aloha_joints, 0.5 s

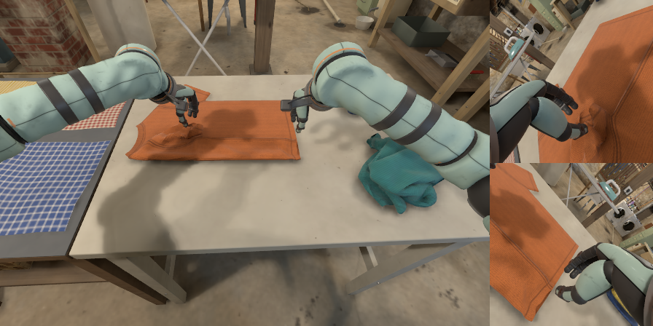R joints 75 50 -42 101 80 -107 89, 625 -155 84, 0 0 -100, 100 1 0, 24, tips 13 21 104, 18 58 105, 4 58 106. L joints 91 48 -67 78 86 -67 50, 689 111 53, 0 0 -100, -92 39 0, 27, tips 13 -20 105, 18 -59 105, 3 -59 105. Torso joints 140. Base. Head -3 35. Camera 221 -5 441, 63 -4 -78, -5 -100 1
[1.580, 0.840, -1.161, 1.363, 1.493, -1.174, 0.866, 0.33, 0.013, -0.020, 0.105, 0.018, -0.059, 0.105, 0.003, -0.059, 0.105, 1.305, 0.866, -0.724, 1.764, 1.392, -1.864, 1.545, 0.30, 0.013, 0.021, 0.104, 0.018, 0.058, 0.105, 0.004, 0.058, 0.106, 0.140, 0.000, 0.000, 0.000, -0.052, 0.618]

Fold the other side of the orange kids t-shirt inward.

[1.675, 0.835, -1.216, 1.311, 1.483, -1.298, 1.159, 0.33, 0.013, -0.020, 0.105, 0.018, -0.059, 0.106, 0.003, -0.059, 0.105, 1.343, 0.829, -0.720, 1.657, 1.371, -1.828, 1.469, 0.29, 0.013, 0.021, 0.104, 0.018, 0.057, 0.105, 0.004, 0.057, 0.105, 0.140, 0.000, 0.000, 0.000, -0.053, 0.618]
